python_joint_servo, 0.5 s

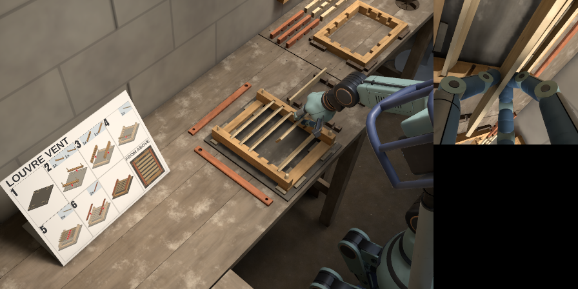R joints 5 -19 122 1 32 -1, 440 -35 132, 52 -5 -85, 85 -6 52, 4, tips 0 -16 147, 6 4 147, -7 4 146. Torso joints 54. Base. Camera 16 910 1260, 39 -49 -78, -78 -63 0
arm.servo_j([0.086, -0.325, 2.126, 0.022, 0.551, -0.023])
arm.gripper.move(0.004)
arm.move_thumb(0.000, -0.016, 0.147)
arm.move_index(0.006, 0.004, 0.147)
arm.move_middle(-0.007, 0.004, 0.146)
torso.move(0.054)
base.move(0.000, 0.000, 0.000)

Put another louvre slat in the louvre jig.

arm.servo_j([-0.106, -0.313, 2.284, -0.487, 0.281, 0.587])
arm.gripper.move(0.000)
arm.move_thumb(0.000, -0.011, 0.145)
arm.move_index(0.000, 0.000, 0.144)
arm.move_middle(-0.002, 0.001, 0.143)
